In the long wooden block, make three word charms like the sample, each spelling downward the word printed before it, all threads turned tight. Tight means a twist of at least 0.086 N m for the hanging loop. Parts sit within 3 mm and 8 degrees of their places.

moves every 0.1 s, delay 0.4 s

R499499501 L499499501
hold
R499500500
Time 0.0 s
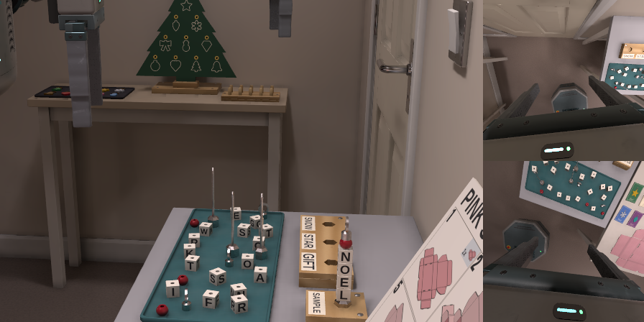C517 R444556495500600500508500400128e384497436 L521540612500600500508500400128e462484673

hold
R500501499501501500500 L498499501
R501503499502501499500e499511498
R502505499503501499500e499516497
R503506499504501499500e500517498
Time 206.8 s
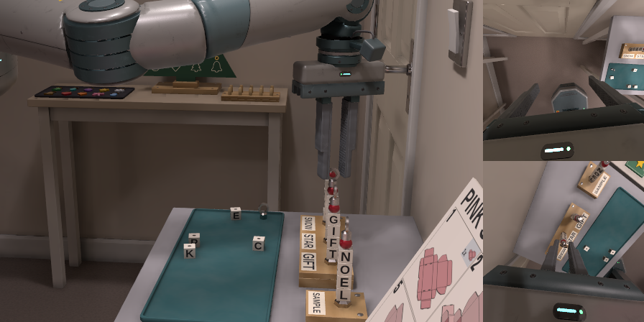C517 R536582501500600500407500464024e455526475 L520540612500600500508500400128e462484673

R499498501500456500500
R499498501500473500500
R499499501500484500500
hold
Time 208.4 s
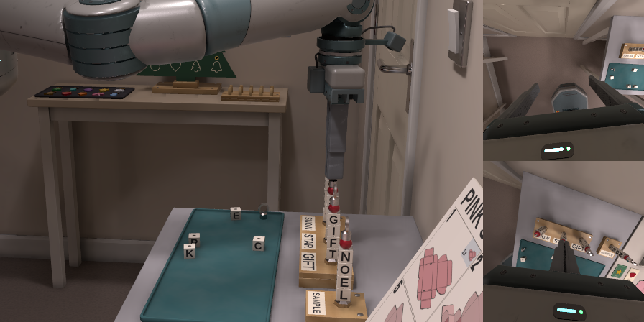C517 R536582501500600500506500400003e455524474 L521540612500600500508500400128e462484673

R499498501500569500500
R499498501500569500500
R499498501500569500500
R499499501500569499500
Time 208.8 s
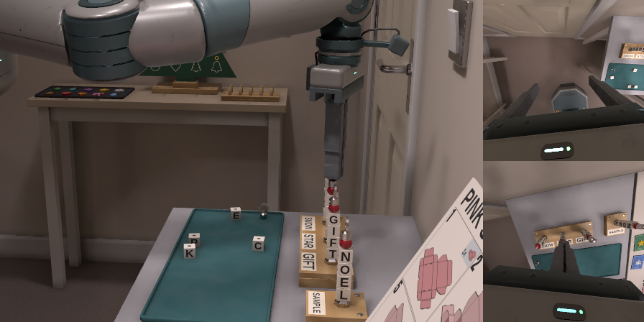C517 R536582501500600500451500413003e455525474 L520540612500600500508500400128e462484673

R499499501500569499500
R499499501500569499500
R499498501500569500500
R499498501500569500500
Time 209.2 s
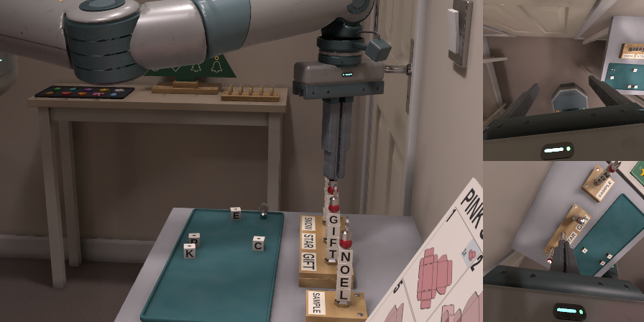C517 R536582501499600500404500474003e455526475 L521540612500600500508500400128e462484673

R499498501500569500500
R499498501500569499500
R499498501500564499500
R499498501500545499500
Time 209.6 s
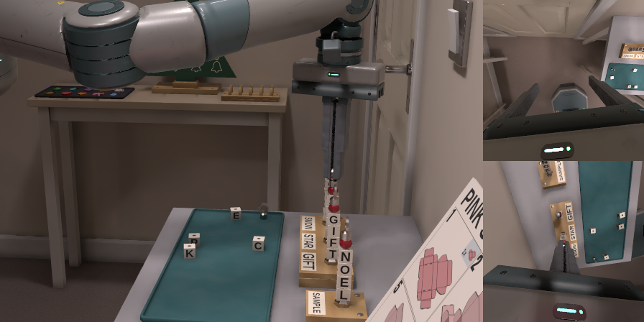C517 R536582501500600500413500549003e455527475 L520540612500600500508500400128e462484673

R499498501500524500500
hold
hold
hold
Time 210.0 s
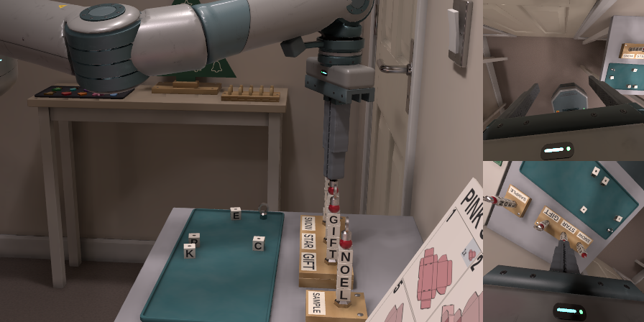C517 R536582501500600500472500596003e456529475 L520540612500600500508500400128e462484673

R499498501500500499500
hold
R499498501500500499521
hold
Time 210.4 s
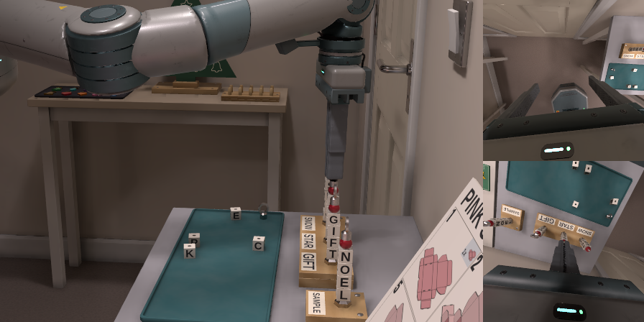C517 R536582501499600500493500600003e456529476 L521540612500600500508500400128e462484673

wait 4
R498499501500495500500
R498499501500475500500
R498499501500453500500
R499498500500436500500
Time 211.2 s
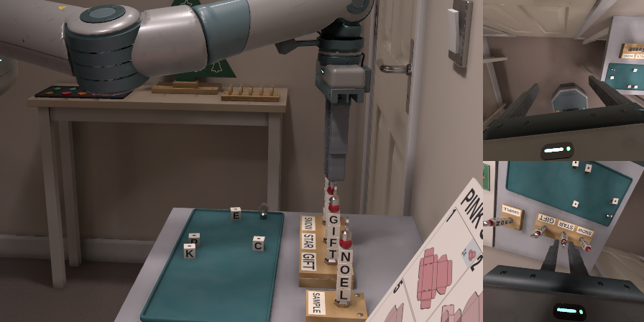C517 R536582501500600500493500600024e456529475 L521540612500600500508500400128e462484673

R499498500500429499500
R499499501500427499500
R498499501500426500500
R499499501500426500500
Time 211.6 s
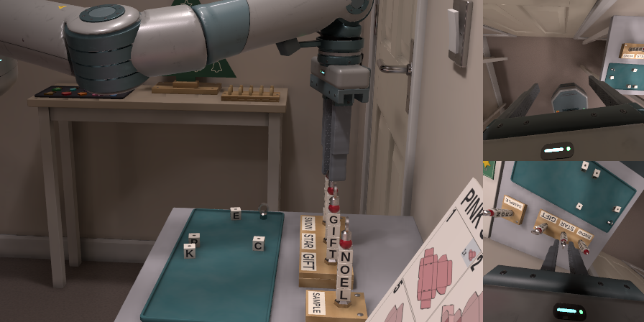C517 R536582501500600500472500596024e455529475 L521540612500600500508500400128e462484673

R499498501500426500500
R499498501500426500500
R499498501500426500500
R499499501500426500500
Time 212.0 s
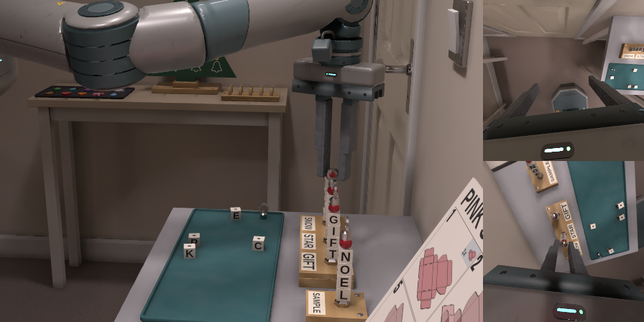C517 R536582501500600500411500545024e455527475 L520540612500600500508500400128e462484673

R498499501500427500500
R498499501500427500500
R498498501500430499500
R499498501500441499500
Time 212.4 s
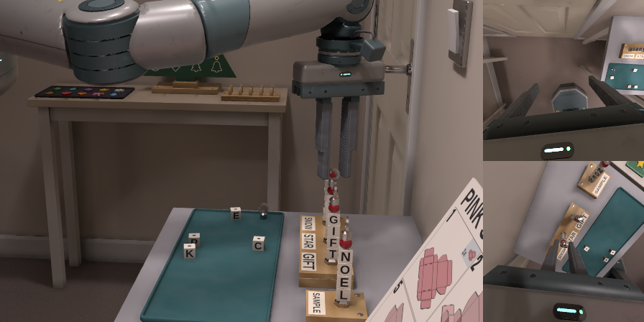C517 R536582501500600500407500464024e455526475 L521540612500600500508500400128e462484673

R499498501500455500500
R499498501500472500500
R499498501500484500500
hold
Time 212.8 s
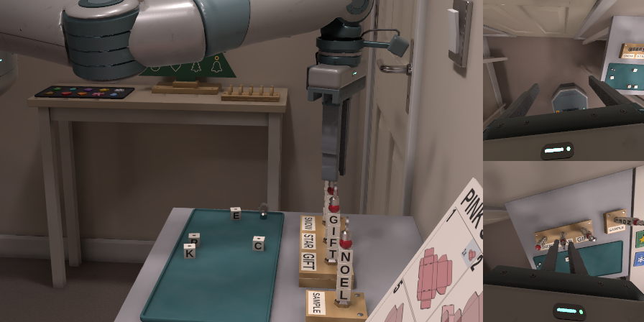C517 R536582501500600500464500407024e455525474 L521540612500600500508500400128e462484673

hold
hold
R499499501499500500476
hold
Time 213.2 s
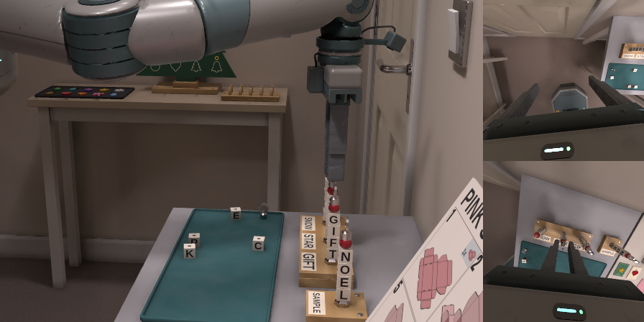C517 R536582501500600500505500400024e455525474 L521540612500600500508500400128e462484673

hold
hold
R498499501500505500500
R498499501500524500500
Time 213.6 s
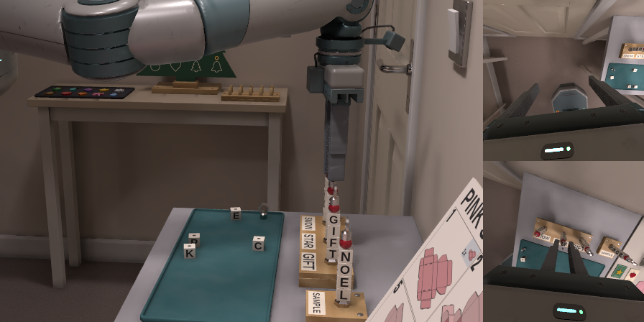C517 R536582501500600500507500400013e455524474 L520540612500600500508500400128e462484673

R498499501500545500500
R499499501500561500500
R499499501500567500500
R499499501500569500500
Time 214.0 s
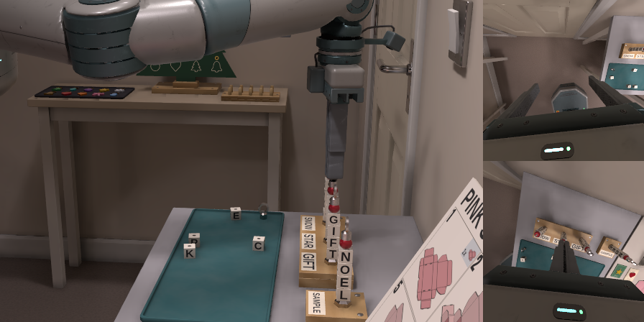C517 R536582501500600500507500400003e455524474 L520540612500600500508500400128e462484673

R499499501500569500500
R499499501500569499500
R499499501500569499500
R499499501500569499500
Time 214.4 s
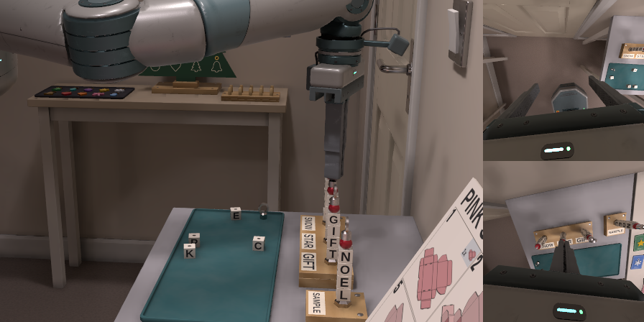C517 R536582501500600500451500413003e455525475 L520540612500600500508500400128e462484673

R499499501500569500500
R499499501500569500500
R499499501500569500500
R499499501500569499500
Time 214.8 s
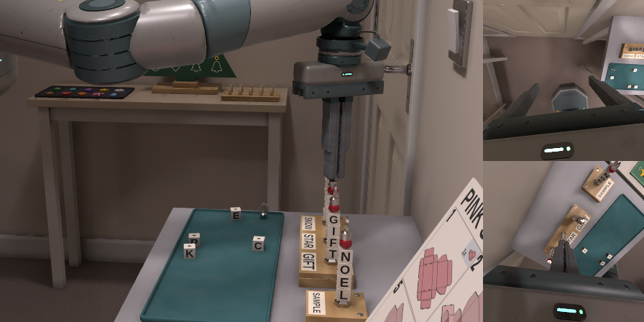C517 R536582501500600500404500473003e455526475 L520540612500600500508500400128e462484673

R499499501500569499500
R499499501500569499500
R499499501500564499500
R499499501500545499500
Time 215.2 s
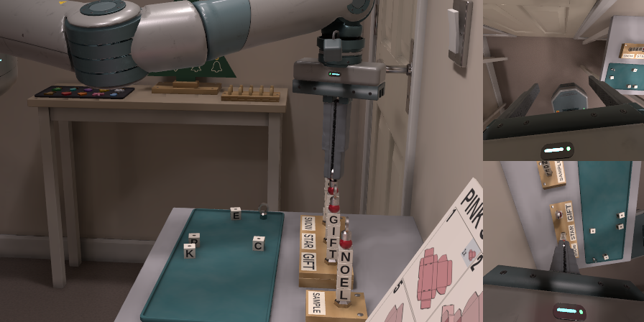C517 R536582501499600500413499549003e456527475 L520540612500600500508500400128e462484673

R499499501500524499500
hold
hold
hold
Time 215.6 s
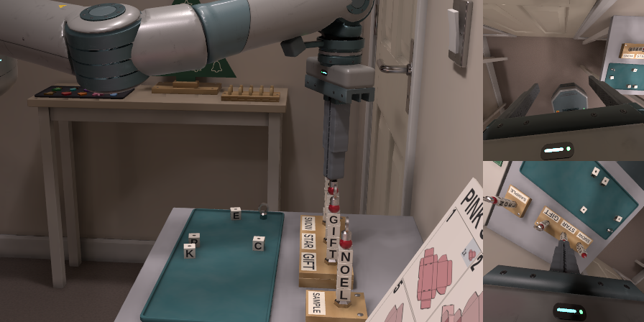C517 R536582501499600500472500596003e456529476 L520540612500600500508500400128e462484673

R499498501500500499521
hold
hold
hold
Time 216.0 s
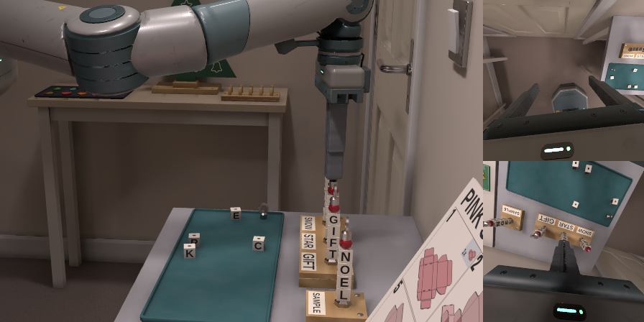C517 R536582501500600500493500600003e456529475 L520540612500600500508500400128e462484673

R499499501
R499499501500486500500
R499499501500463500500
R499498501500442500500
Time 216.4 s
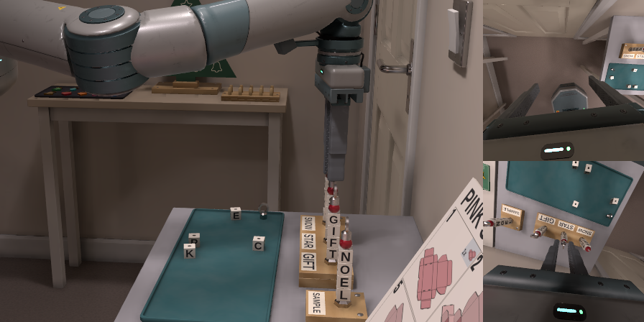C517 R536582501500600500493500600024e455529475 L521540612500600500508500400128e462484673

R499498501500431500500
R499498501500428500500
R498499501500427500500
R498499501500426500500
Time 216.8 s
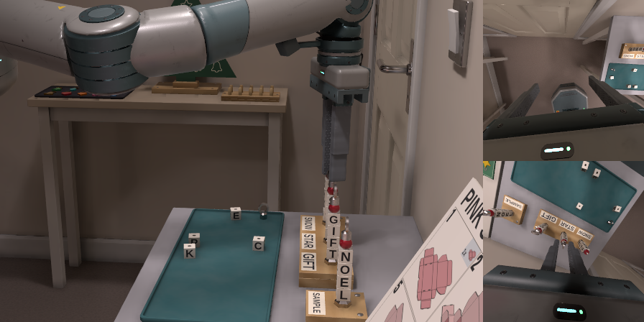C517 R536582501500600500471500596024e455529475 L521540612500600500508500400128e462484673

R499498501500426500500
R499498501500426500500
R499498501500427500500
R499499501500426500500
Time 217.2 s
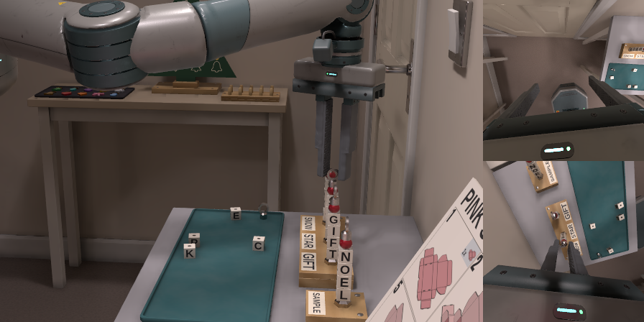C517 R536582501500600500411500545024e455527475 L520540612500600500508500400128e462484673

R499499501500426500500
R499499501500426500500
R498498501500427500500
R498498501500435500500
